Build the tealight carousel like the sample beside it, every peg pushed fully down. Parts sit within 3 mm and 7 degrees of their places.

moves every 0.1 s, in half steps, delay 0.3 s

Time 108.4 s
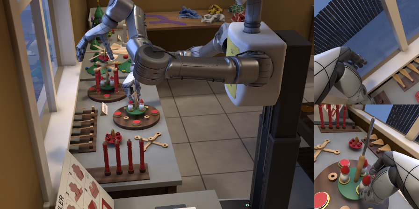C527 R469721704522595478430500429009t516533633i517568635m507548568r489547560e561678750 L440623608500600500600500503103t509510633i525388635m506387635r489387631e497602529

R502504498t498510497
R502506498t498511497
R502508498t498511497
R502508498t498511497
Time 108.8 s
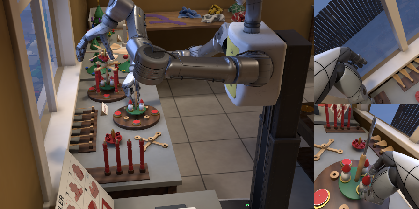C527 R469721704523595479433500426009t516533634i517568635m507548568r489547560e559677749 L440623608500600500600500503103t509510633i525388635m506387635r489387631e497602529

Rt498510497
Rt498510497
Rt498511497
Rt498511497
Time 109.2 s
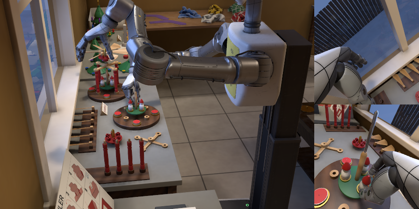C527 R469723704523595479433500426009t516533634i517568635m507548568r489547560e559678749 L440623608500600500600500503103t509510633i525388635m506387635r489387631e497602529

Rt498511497
Rt498511497
R504498498500504500500t498511497
R506498500500512500500t498511497
R510498499500522500500t498511497
R514498499500530500500t498511497
R518498499500536500500t498511497
